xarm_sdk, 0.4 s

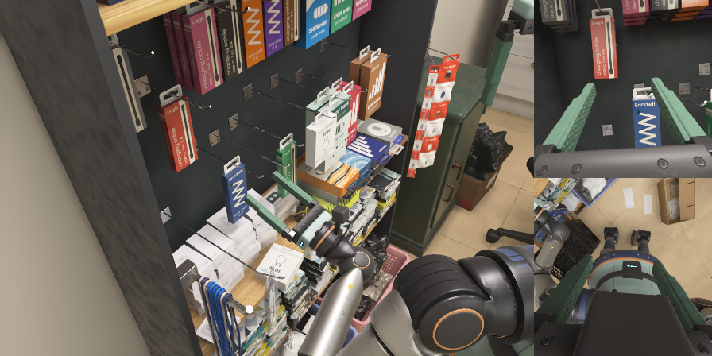R 280 48 604, 0 0 -100, 0 -100 0, 80. L 392 426 370, 66 67 35, 71 -70 0, 74. Camera -234 461 930, 76 -5 -65, -11 -99 -5
right.set_servo_cartesian([280.4, 47.5, 604.3, -179.9, 0.0, 0.0])
right.set_gripper_position(850)
left.set_servo_cartesian([392.4, 425.6, 370.2, 0.8, -69.7, -135.5])
left.set_gripper_position(786)

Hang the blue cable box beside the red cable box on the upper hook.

right.set_servo_cartesian([280.6, 47.5, 604.3, -179.9, 0.0, 0.0])
left.set_servo_cartesian([433.3, 410.8, 299.8, 0.8, -69.6, -136.0])
